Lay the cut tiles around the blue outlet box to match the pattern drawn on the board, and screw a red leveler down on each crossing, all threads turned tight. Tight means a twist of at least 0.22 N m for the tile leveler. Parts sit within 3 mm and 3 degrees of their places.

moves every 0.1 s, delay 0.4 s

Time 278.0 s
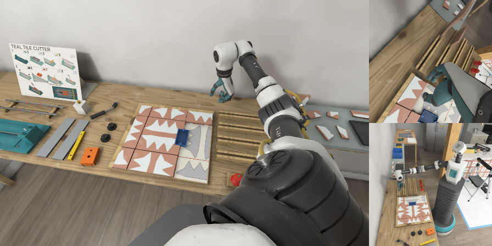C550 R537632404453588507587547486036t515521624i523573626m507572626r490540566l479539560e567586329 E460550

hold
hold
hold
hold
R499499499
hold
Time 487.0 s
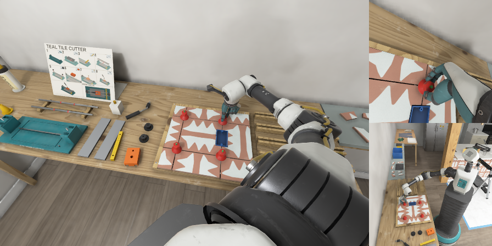C550 R550663397484597481556525579025t514526624i525565626m506566625r490543556l478542551e582589317 E460550

R501500495499562501500
R500500495500562501500
R499499495500561500500
R498499495500561500500
R497499495500562501500
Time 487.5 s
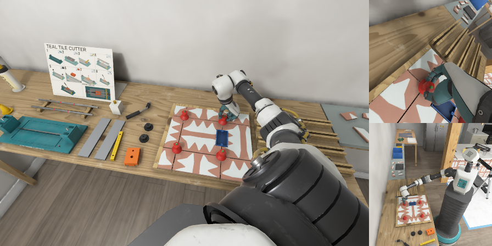C550 R551663396474597503596526493025t514525624i525565626m506566625r490543556l478542551e568596323 E460550

R497499496501562501500
R496499496500562500500t505514496i498495498
R496499497500562500500
R496499498500561500500
R496499499501562500500
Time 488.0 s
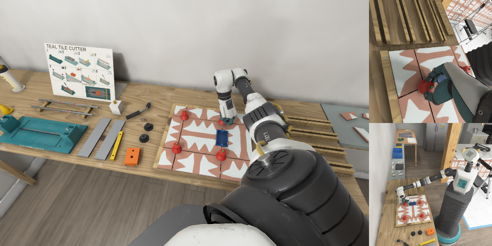C550 R551663395489596524542527413025t514525625i524565626m506566625r490543556l478542551e557593330 E460550

R497499499501562500500
R497499500501561500500
R498499501501559500500
R498499501501558500500
R499499501501557500500
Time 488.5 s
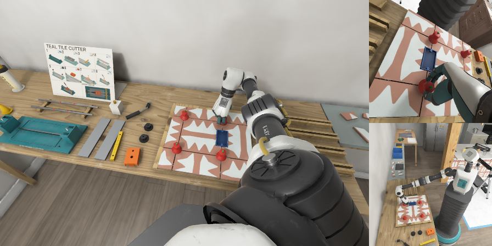C550 R550663395516596521445527421026t515525624i523565625m506566624r490543556l478542551e556589333 E460550

R500499501501555500500
R500499501501553500500
R500499501501550500500
R501498501501548500500
R501498501501546500500
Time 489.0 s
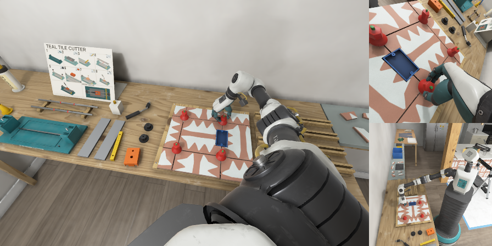C550 R549663396527596498404528504026t515525624i523565625m506565624r490543556l478542551e569593324 E460550

R501498501500542500500t502510498i500496499m500497499
R500498500500527500500t500503500i500499500m500499500
Rt500499500i500501500m500501500
R499498498t500497500i500503500m500503500
R500499498500495500500t501495500i500507500m500506500
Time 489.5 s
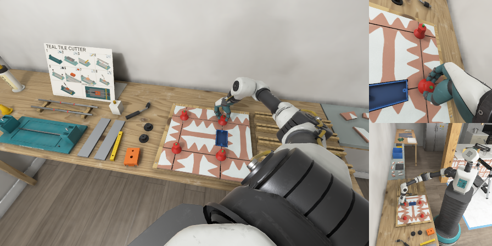C550 R549663396517596478440528575026t515525624i523565625m506566625r490543556l478542551e580591318 E460550

R500499497500481500500t501495500i500508500m500507500r500499502l500499501
R499498497500466500500t500498500i500505500r500498506l500498505
R499498497500457499500m500502500r500499505l500499504
R498499497500454499500r500499503l501499506
R498498497500452500500r500498503
